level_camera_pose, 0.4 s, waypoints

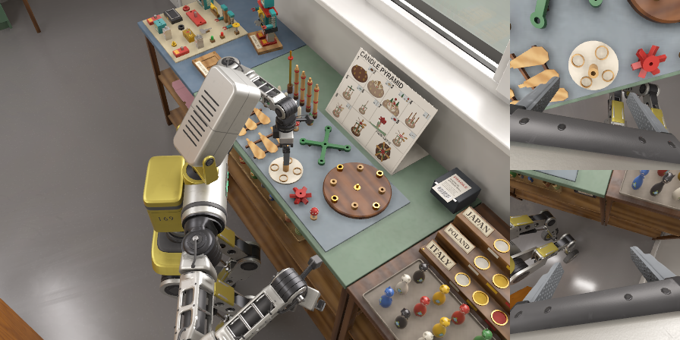R 70 1218 548, 16 94 30, 87 0 -49, 110. L 58 1368 1183, 0 100 0, 1 0 -100, 110. Base. Camera 1508, -3 78 62, 100 4 0
R518805387516594530587500451110 L515842546500600500501500400110 B500500500

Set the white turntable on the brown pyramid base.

L515846546500600500501500400055
